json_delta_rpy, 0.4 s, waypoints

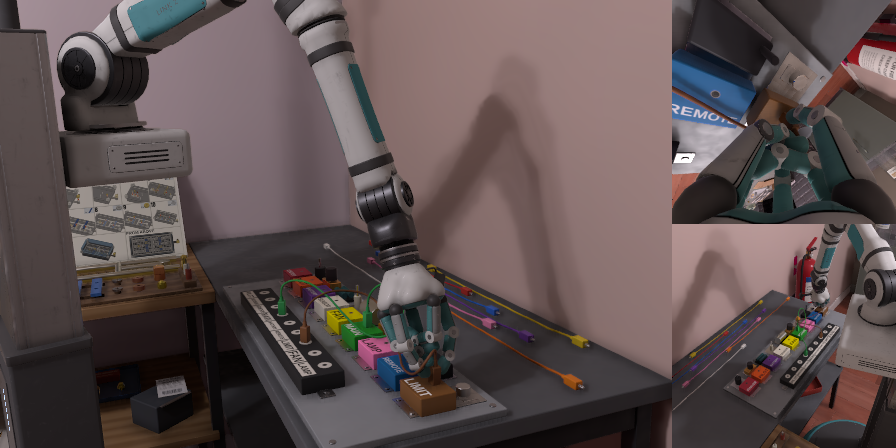R 341 -501 63, -3 -40 -91, -55 -76 35, 14, tips 0 12 130, 16 -3 146, -13 -18 86, -8 5 144, 14 8 112. Base. Camera -225 -1129 445, 54 82 -19, 83 -56 -4

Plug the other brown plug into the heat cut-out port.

{"arm": {"position": {"x": 0.6, "y": -0.6, "z": -0.2}, "rotation": {"roll": 0.0, "pitch": 0.0, "yaw": 0.1}, "grip": 0.15, "thumb": {"thumb_x": 0.0, "thumb_y": 5.7, "thumb_z": -6.8}, "index": {"index_x": 10.6, "index_y": -3.2, "index_z": -1.0}, "middle": {"middle_x": 0.8, "middle_y": 1.7, "middle_z": 6.9}, "ring": {"ring_x": -7.6, "ring_y": 10.8, "ring_z": -1.0}, "little": {"little_x": 5.7, "little_y": -2.0, "little_z": -9.1}}, "base": {"forward": 0.3, "left": 0.0, "turn_left": 0.0}}
